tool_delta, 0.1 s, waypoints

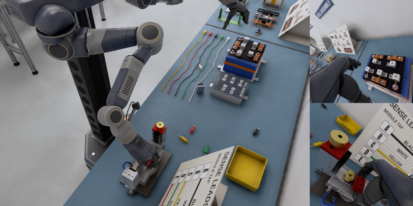R -38 824 423, 0 100 0, 87 0 -50, 44, tips 15 17 124, 24 76 125, 7 76 125, -10 42 56, -22 42 51. L 392 671 1071, 7 100 -4, -95 6 -30, 96, tips 15 12 123, 21 -106 124, 4 -106 125, -13 -107 122, -28 -104 102. Base. Camera 902, 0 76 64, 100 1 0

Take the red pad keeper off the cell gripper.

R500500495501500500512t500492500i500509500m500508500r500500503l500499504 L500500500500500500500 B500500500
